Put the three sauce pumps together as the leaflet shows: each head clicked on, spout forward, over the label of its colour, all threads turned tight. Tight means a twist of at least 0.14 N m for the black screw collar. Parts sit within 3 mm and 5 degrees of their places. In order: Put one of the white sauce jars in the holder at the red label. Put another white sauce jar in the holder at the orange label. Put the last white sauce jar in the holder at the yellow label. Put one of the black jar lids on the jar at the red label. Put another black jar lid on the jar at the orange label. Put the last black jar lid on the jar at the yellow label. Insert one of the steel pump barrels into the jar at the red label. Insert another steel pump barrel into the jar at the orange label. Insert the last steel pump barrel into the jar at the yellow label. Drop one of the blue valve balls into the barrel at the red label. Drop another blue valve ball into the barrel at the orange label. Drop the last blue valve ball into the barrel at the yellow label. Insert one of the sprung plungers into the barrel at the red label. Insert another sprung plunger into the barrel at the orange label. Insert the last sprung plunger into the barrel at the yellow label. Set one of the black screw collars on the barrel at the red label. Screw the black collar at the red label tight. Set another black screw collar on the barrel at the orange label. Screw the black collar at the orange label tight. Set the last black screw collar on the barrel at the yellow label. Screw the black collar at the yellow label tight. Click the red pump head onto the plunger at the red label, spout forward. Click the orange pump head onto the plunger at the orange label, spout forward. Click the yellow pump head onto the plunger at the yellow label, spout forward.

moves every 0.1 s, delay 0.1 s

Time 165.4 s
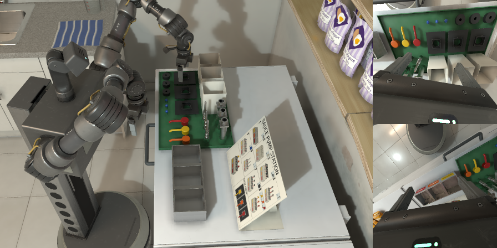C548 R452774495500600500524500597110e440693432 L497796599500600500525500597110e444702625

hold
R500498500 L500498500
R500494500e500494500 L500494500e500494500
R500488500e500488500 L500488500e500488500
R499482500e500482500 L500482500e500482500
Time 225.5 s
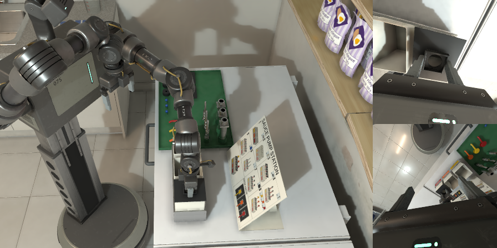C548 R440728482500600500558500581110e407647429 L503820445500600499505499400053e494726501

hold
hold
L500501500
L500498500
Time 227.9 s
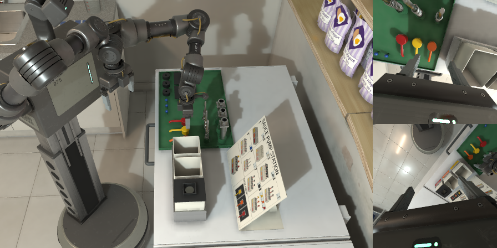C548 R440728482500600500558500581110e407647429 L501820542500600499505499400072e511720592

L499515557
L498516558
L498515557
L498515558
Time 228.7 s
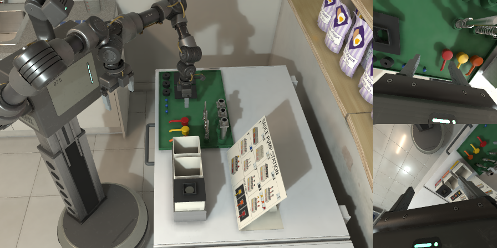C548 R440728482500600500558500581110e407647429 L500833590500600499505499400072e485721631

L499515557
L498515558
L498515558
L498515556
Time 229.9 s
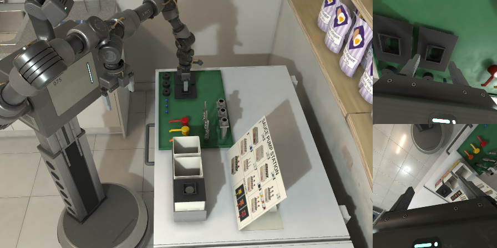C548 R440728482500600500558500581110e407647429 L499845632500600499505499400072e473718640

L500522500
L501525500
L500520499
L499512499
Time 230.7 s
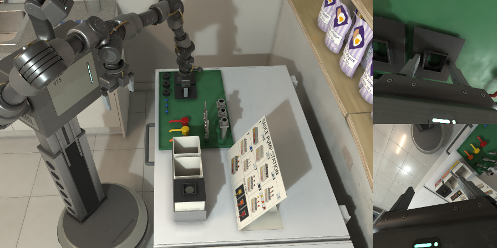C548 R440728482500600500558500581110e407647429 L499856632500600499505499400072e481726634

hold
hold
L500499500
hold
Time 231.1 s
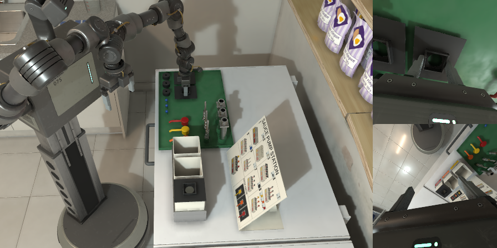C548 R440728482500600500558500581110e407647429 L499856632500600500505500400053e481726634

hold
L500500500500500500494
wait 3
L499487496
L500476491
L500470475
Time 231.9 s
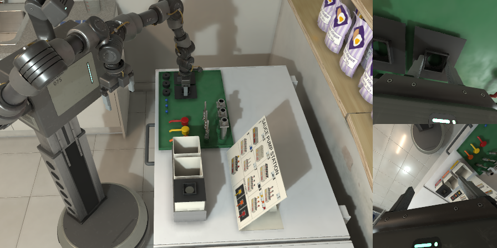C548 R440728482500600500558500581110e407647429 L499855632500600500505500400053e480725635

L500472459
L501474448
L502478446
L502480445
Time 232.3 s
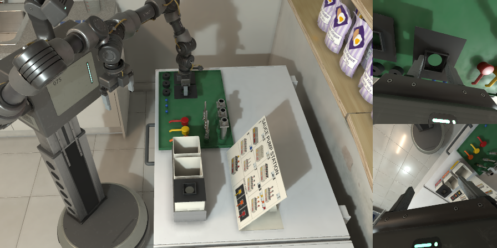C548 R440728483500600500558500581110e407647429 L499843617501600500505500400053e477719638

L501481445
L501481445
L501481445
L501481445
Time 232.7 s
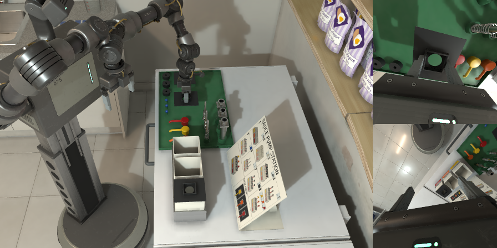C548 R440728482500600500558500581110e407647429 L500835595500600500505500400053e481721634

L501481445
L501481445
L501481445
L501481445e532506460
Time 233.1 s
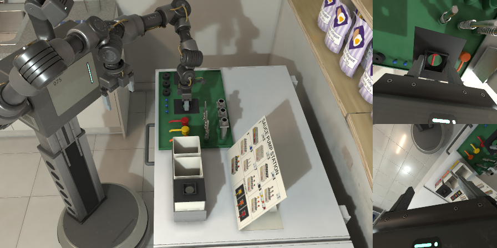C548 R440728482500600500558500581110e407647429 L500828575500600500505500400053e492726624

L501480445e532503455
L500480445e531499451
L500482445e529494448
L500484444e528484442
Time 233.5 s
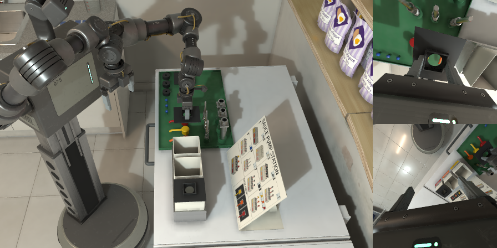C548 R440728482500600500558500581110e407647429 L500819549500600500505500400053e504727605

L501487444e525477438
L501491443e519483436
L501495442e514484438
Re500500500 L501498442499500500500e508490439
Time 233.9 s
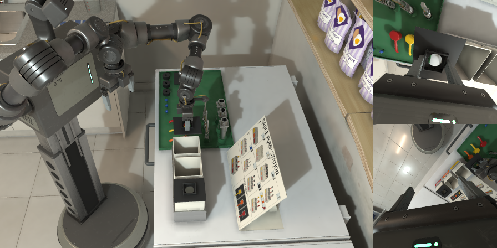C548 R440728482500600500558500581110e407647429 L501813526500600500505500400053e514721579

L502499442e504495441
Re502497499 L501498442
L500501443
L501499442
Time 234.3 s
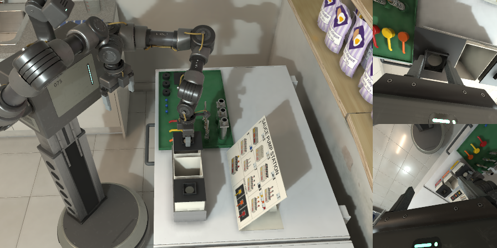C548 R440728482500600500558500581110e406647429 L501813502500600500505500400053e516718554

L500503445
L501501452
L501501464
L500500481
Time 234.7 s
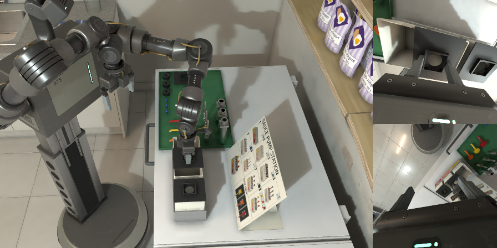C548 R440728482500600500558500581110e407647429 L501813479500600500505500400053e512719533

hold
hold
hold
hold
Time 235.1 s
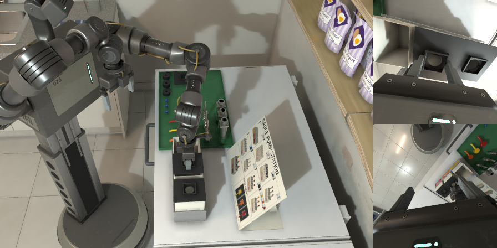C548 R440728482500600500558500581110e407647429 L501813475500600499505499400053e511719529

hold
L500506500
L500512501
L500514502
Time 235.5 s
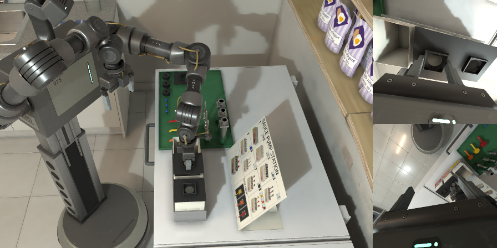C548 R440728482500600500558500581110e407647429 L501814475500600499505499400053e511720529

L501511501
L500507500
hold
hold
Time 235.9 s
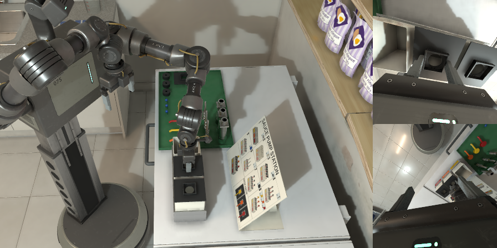C548 R440728482500600500558500581110e407647429 L501819475500600499505499400053e510723529

hold
L500500500500500500511
hold
hold
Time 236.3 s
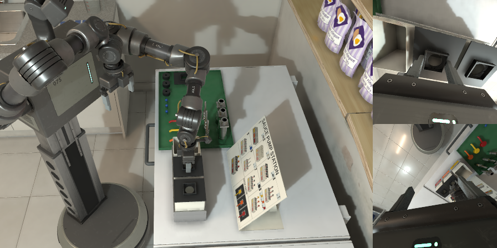C548 R440728482500600500558500581110e407647429 L501819475500600499505499400053e510723529

hold
L500498500
L500486501
L499475505
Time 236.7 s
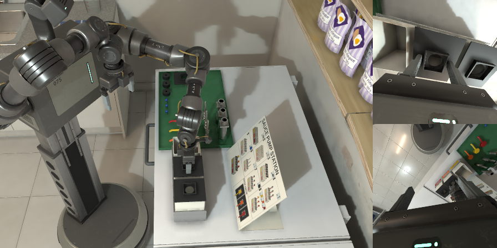C548 R440728482500600500558500581110e407647429 L501819475500600499505499400064e510723529

L499473522
L499479540500500500508
L499491553
L499503559
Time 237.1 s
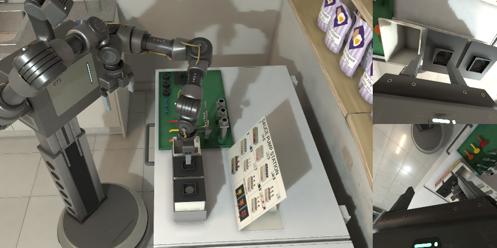C548 R440728482500600500558500581110e407647429 L501810483501600499505499400065e513717538

L498510560
L498512559e502505553
L498511558e499503555
L498511559
